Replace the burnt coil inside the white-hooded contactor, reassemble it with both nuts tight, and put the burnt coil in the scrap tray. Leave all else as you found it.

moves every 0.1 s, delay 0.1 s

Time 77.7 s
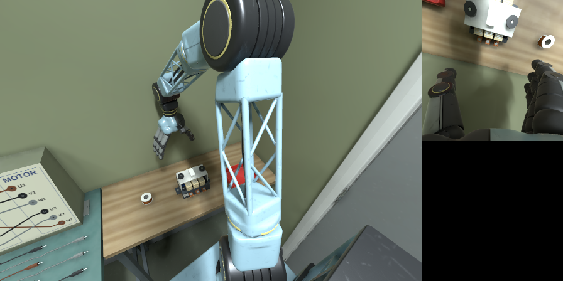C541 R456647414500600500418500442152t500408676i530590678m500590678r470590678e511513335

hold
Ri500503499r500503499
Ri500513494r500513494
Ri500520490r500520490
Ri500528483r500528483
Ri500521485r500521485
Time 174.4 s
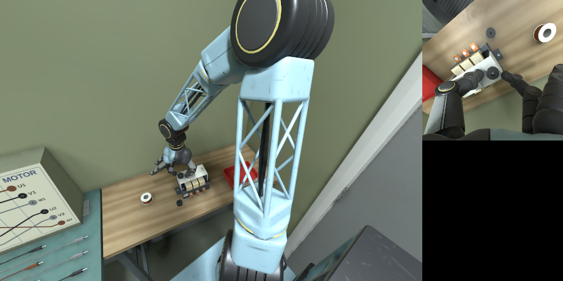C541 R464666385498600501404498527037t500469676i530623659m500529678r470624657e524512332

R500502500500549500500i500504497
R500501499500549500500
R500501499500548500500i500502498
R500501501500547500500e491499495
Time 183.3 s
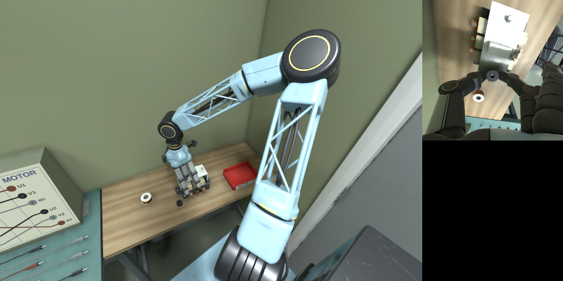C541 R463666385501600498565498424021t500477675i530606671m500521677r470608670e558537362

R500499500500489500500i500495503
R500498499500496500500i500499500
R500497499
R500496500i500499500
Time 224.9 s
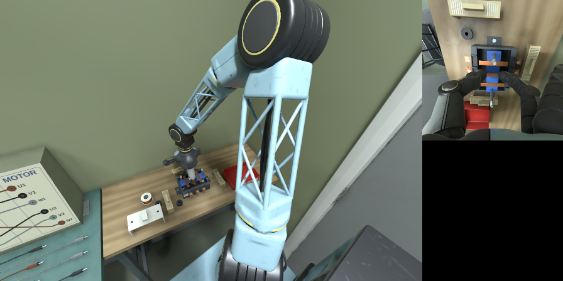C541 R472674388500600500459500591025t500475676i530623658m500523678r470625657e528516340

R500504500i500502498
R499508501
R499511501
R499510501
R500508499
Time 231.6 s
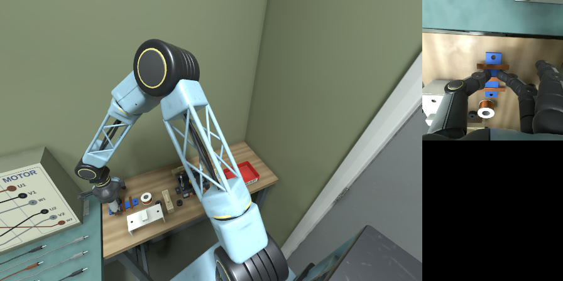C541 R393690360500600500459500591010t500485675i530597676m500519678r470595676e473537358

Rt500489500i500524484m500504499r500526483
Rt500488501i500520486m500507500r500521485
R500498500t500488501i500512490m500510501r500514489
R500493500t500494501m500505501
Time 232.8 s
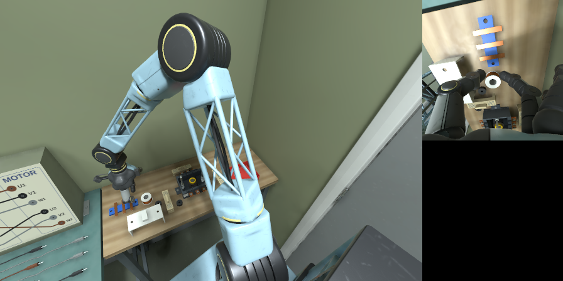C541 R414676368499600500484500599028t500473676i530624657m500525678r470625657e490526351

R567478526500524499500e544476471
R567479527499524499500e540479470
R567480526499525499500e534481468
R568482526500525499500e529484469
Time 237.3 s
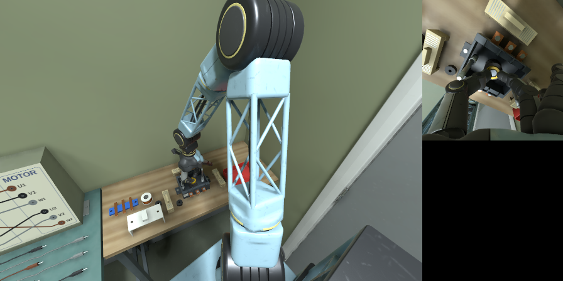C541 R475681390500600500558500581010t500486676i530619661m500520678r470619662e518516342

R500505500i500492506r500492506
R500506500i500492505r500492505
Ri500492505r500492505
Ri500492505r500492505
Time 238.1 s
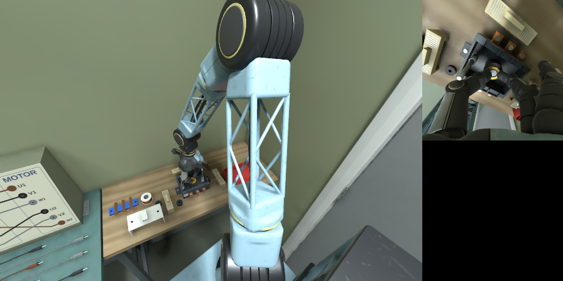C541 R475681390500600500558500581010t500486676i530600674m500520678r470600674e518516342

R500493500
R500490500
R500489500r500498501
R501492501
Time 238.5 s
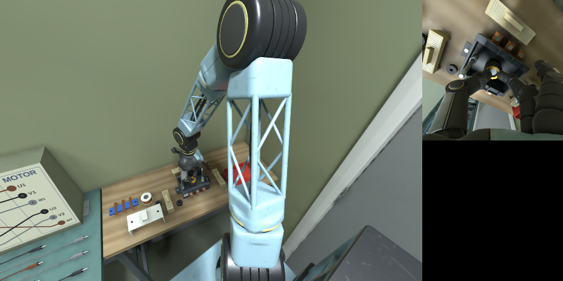C541 R475679390500600500558500581010t500486676i530595676m500520678r470599675e518515340

R500492500
R500494500
R499496500
hold
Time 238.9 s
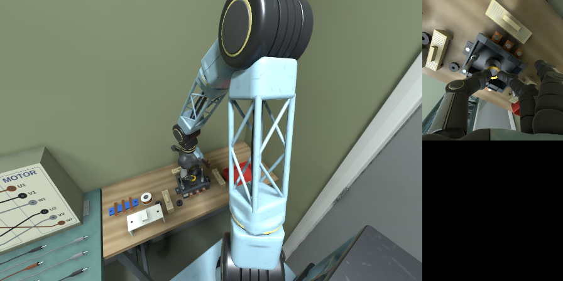C541 R475676390501600500558500581010t500486676i530595676m500520678r470597676e519514337

hold
hold
R500495500
R501490501
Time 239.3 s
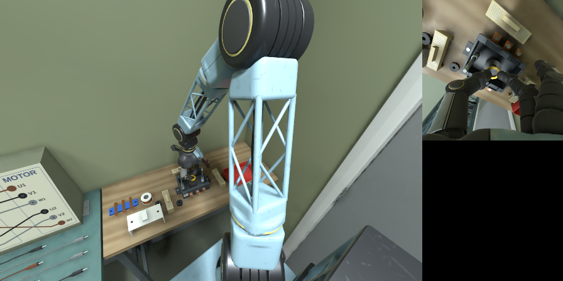C541 R475675390501600500558500581010t500486676i530595676m500520678r470597676e519514337

R503490507
R506495515e508502505
R512500530e512507517
R519503541
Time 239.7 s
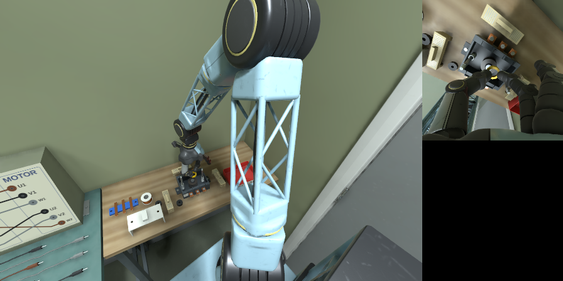C541 R477672394501600500558500581010t500486676i530595676m500520678r470597676e520513336

R530507547
R538511547
R544514541
R543517533501500501500e524515522
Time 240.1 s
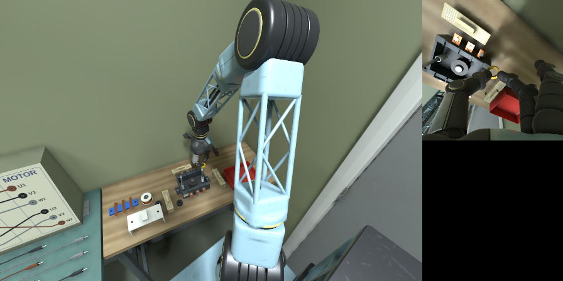C541 R490676412500600499558501581010t500486676i530595676m500520678r470597676e527519346

R534520521e520514519
R523521512e512512516
R510522504501500499500e502510515
R503520501
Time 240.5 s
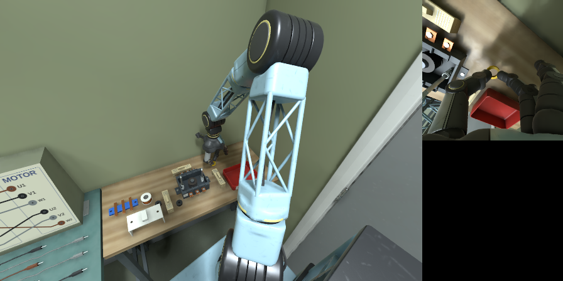C541 R502683420499600500558501581010t500486676i530595676m500520678r470597676e535524354

R501517500
R499513499
R499508499
R500504500
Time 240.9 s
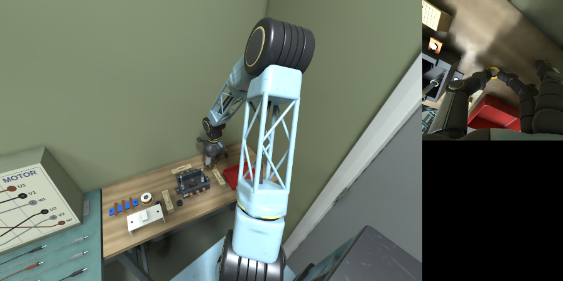C541 R502690420500600500558500581010t500486676i530595676m500520678r470597676e534528359

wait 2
R500501500t500533479i500503499m500449466r500502499
R500500500t500516490i500514493m500468483r500513493
Rt500496498i500517491m500494497r500517490
R500499500t500488500i500520487m500504500r500522484
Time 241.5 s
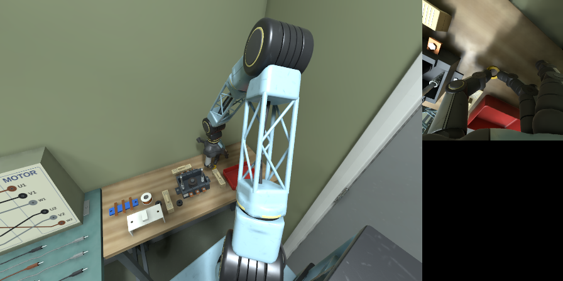C541 R502690420500600500558500581010t500486676i530600674m500520678r470600674e534528360

Rt500487501i500516489m500507501r500517487
R500497500i500513490
R500493500t500496501m500503501
R500488500r500502498
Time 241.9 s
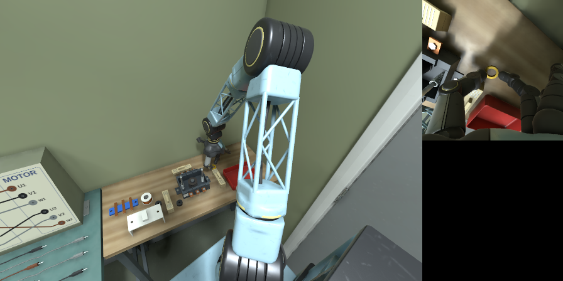C541 R502690420500600500559500581026t500474676i530622660m500524678r470623658e534528359

R500488500r500501499
R500491500t500501500
R500496500
hold
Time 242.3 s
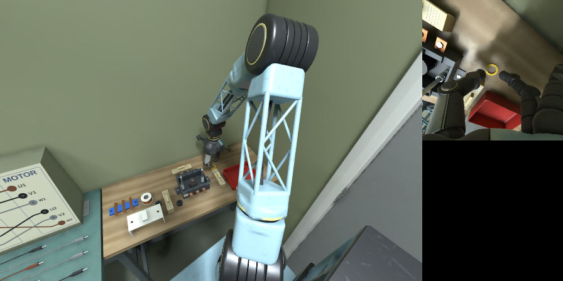C541 R502686420500600500558500581028t500473676i530624658m500524679r470625657e534526357

hold
hold
R500494500t500497500m500503500
R499488499t500494500m500506500
R493483497t500491500m500509500
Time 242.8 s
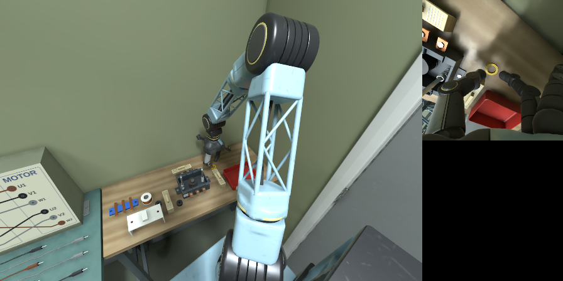C541 R502685420500600500559500581028t500473676i530624658m500525679r470625657e534525356

R485482492t500489500m500511500
R472482484500499500500t500490500m500509500e490489484
R463482475
R458485463500498500500
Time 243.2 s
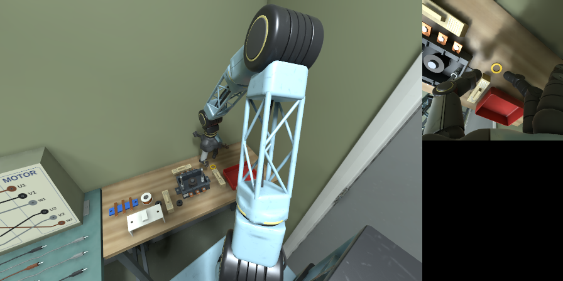C541 R497678417500600501558500581050t500463676i530624658m500536679r470625657e531521350

R458487455m500501499
R465490451
R474493454499499501500e489488475
R485499464e496493483
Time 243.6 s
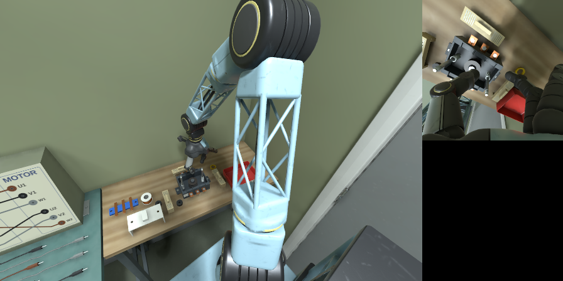C541 R480672401500600501557499582056t500459676i530624658m500538678r470625657e523515339

R492505476
R497513489
R499518496499499500500
R501516500
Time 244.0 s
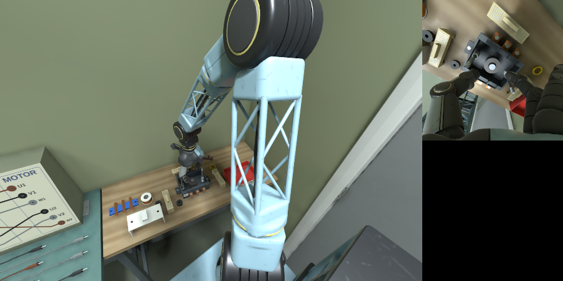C541 R476674390500600501556500583056t500459676i530624658m500538678r470625657e520513336

R500510501
R500504500
hold
hold
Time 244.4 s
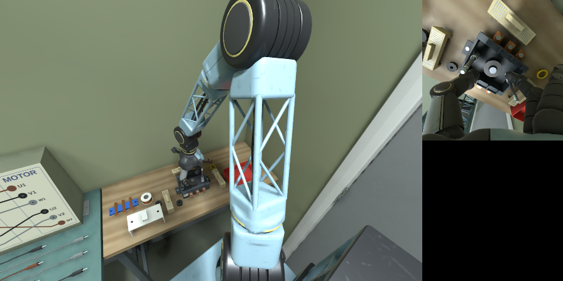C541 R476679390500600500555500583056t500459676i530624658m500538678r470625657e520515340

R500500500
hold
hold
hold
R500507500
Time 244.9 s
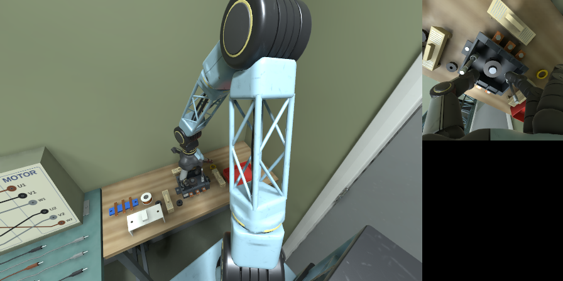C541 R476679390500600500555500583056t500459676i530624658m500538678r470625657e520515340

R499513501
R499518501
R499517500
R501513500
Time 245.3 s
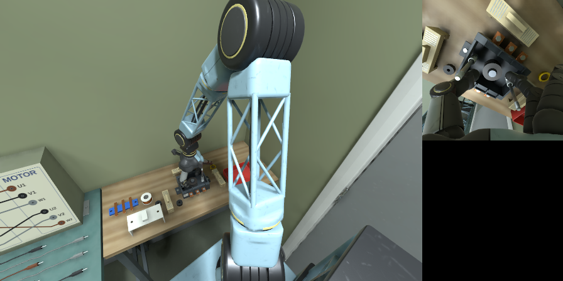C541 R476683390500600500555500583056t500459676i530624658m500538678r470625657e518517344

R500508500
hold
hold
R500500500
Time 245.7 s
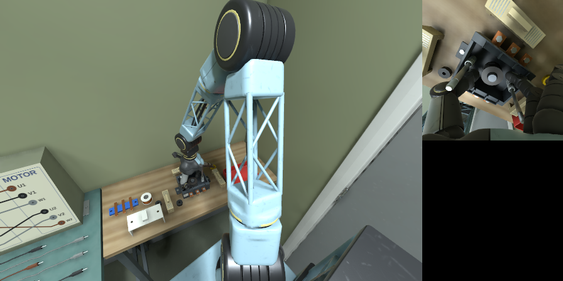C541 R476687390500600500555500583056t500459676i530624658m500538678r470625657e517519347

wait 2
Rt500504499m500497500
Rt500508499m500493500
Rt500511500m500490500
Rt500503500i500501499m500496500r500499501
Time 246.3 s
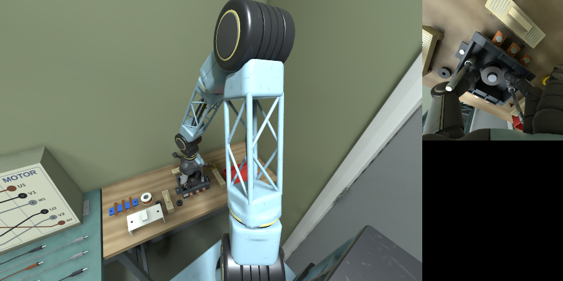C541 R476687390500600500555500583047t500463676i530624658m500534678r470625657e517519347

Rt500509498i500498501m500486496r500495504
Rt500517494i500495504m500473490r500493506
Rt500523492i500492506m500466486r500492506
Ri500494505m500467487r500492506
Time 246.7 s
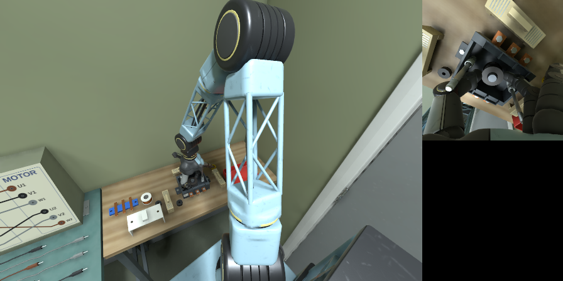C541 R476687390500600500555500583041t500467675i530617664m500531677r470620661e517519347

R500498500t500524492i500496503m500465487r500492506
R500496500i500498501r500492505
R500490500r500492505
R500481500r500492505e508491485
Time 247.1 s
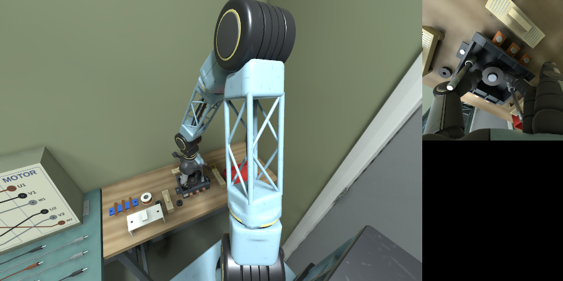C541 R476686390500600500555500583040t500467675i530607671m500531677r470610668e517519347

R500471500500501500500i500502498r500492505e510487476
R500463500r500492505e510485470
R500459499r500492504e508484466
R500458500e506485464
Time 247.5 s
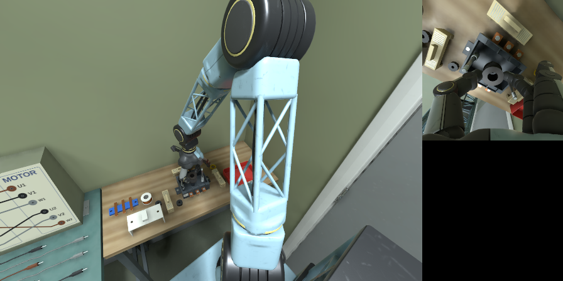C541 R476674390500600500556500583040t500467675i530602674m500531677r470600674e520514338

R503461502500501500500e504488467
R508465506500503500500r500497501
R518472514500506500500
R529481523499511500500
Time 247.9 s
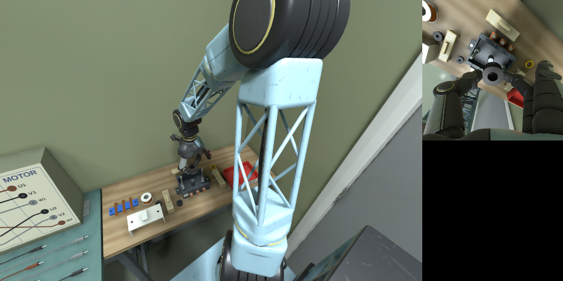C541 R478659392500600501558499581040t500467675i530602674m500531677r470595676e522509324

R540492531499515500500
R548502537500518500500
R552512538500519500500
R552522540500519500500e520515535
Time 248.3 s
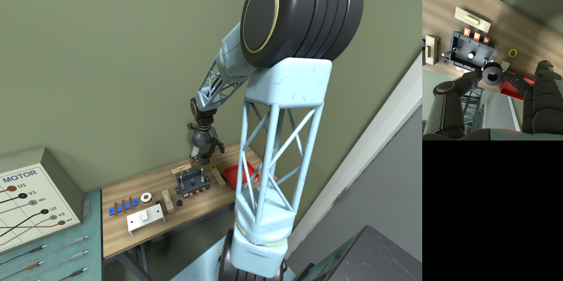C541 R494657404499600500574500567040t500467675i530602674m500531677r470594676e525509324

R550530538500519499500e521518540
R546537535500517499500e519521542
R536539527501514499500e514521540
R524540519501509499500
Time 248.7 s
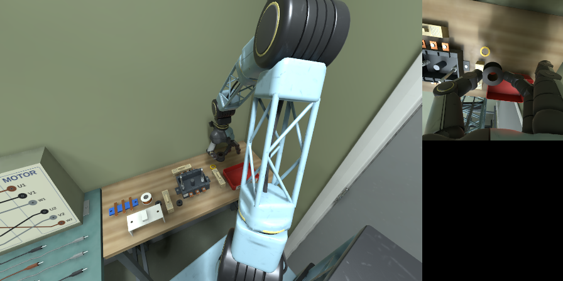C541 R514669418499600499588501547040t500467675i530602674m500531677r470594676e534516339

R513538510501505499500
R504535504
R500528501
R499519499
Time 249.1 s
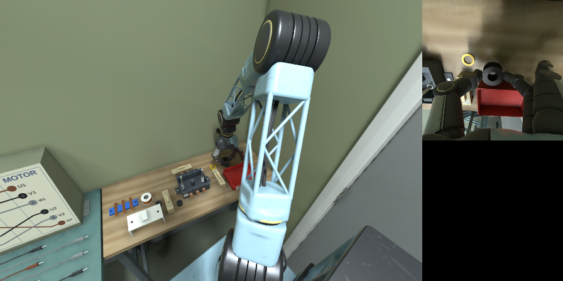C541 R519684422500600499591501541040t500467675i530602674m500531677r470594676e537524353

R499511499
R500506499
hold
hold
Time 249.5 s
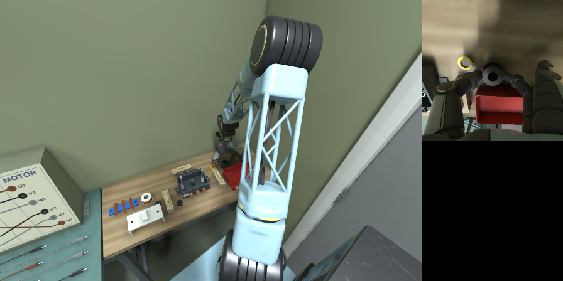C541 R519689422500600500591500541040t500467675i530602674m500531677r470594676e536526357

hold
Rt500518495i500505497m500473491
R500499500t500506499i500502499m500490498
Rt500499500i500501500m500500501
Ri500499501m500501500
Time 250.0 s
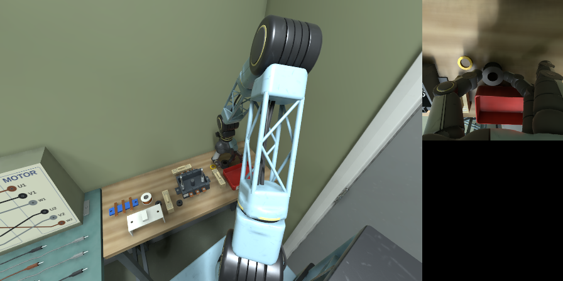C541 R519689422500600500591500541041t500467675i530603673m500531678r470594676e536526357

hold
R500497500t500500499m500500499
R500487500t500497500i500504497m500503500r500506497
R499475500t500494500i500509494m500506500r500514493
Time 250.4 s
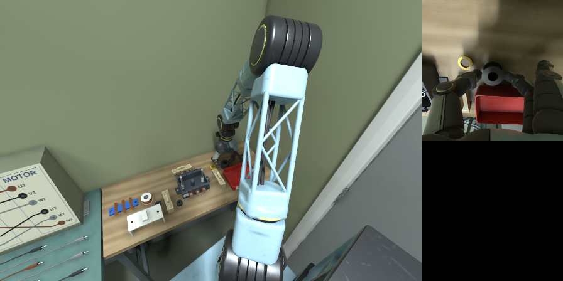C541 R518688422500600500591500541045t500465675i530601675m500533678r470594676e536526356

R493472497500499500500i500515490r500520489e501487480
R485477494500498500500i500521485m500503500r500519488
R471485489500495500500i500516488r500515489
R456489484500493500500i500507494r500510492
